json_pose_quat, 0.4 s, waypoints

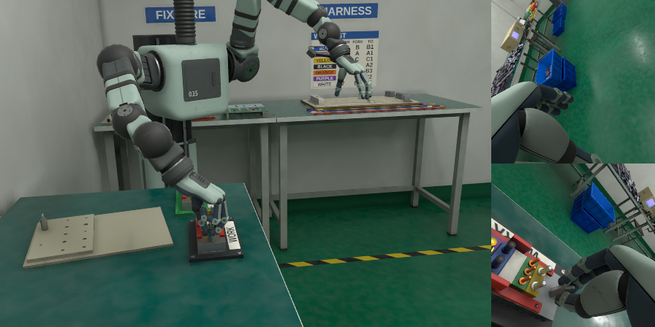R 640 -366 57, 0 -1 -100, 76 65 -1, 5, tips 11 31 105, 20 49 106, 5 47 106, -8 34 54. L 481 288 236, 0 0 -100, -100 0 0, 81, tips 13 10 103, 18 -89 104, 3 -89 105, -11 -90 102. Base. Camera 1299 -836 416, -73 63 -27, 66 75 -3
{"right": {"position": [0.640, -0.366, 0.057], "rotation": [0.001, -0.415, -0.910, 0.004], "gripper": 0.005, "thumb": [0.011, 0.031, 0.105], "index": [0.020, 0.049, 0.106], "middle": [0.005, 0.047, 0.106], "ring": [-0.008, 0.034, 0.054]}, "left": {"position": [0.481, 0.288, 0.236], "rotation": [0.000, -0.707, 0.707, 0.001], "gripper": 0.081, "thumb": [0.013, 0.010, 0.103], "index": [0.018, -0.089, 0.104], "middle": [0.003, -0.089, 0.105], "ring": [-0.011, -0.090, 0.102]}, "base": [0.000, 0.000, 0.000]}

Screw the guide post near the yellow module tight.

{"right": {"position": [0.639, -0.363, 0.057], "rotation": [0.003, -0.736, -0.677, -0.001], "gripper": 0.000, "thumb": [0.014, 0.047, 0.098], "index": [0.019, 0.042, 0.103], "middle": [0.005, 0.040, 0.102], "ring": [-0.008, 0.034, 0.051]}, "left": {"position": [0.482, 0.290, 0.235], "rotation": [0.000, -0.707, 0.707, 0.000]}}
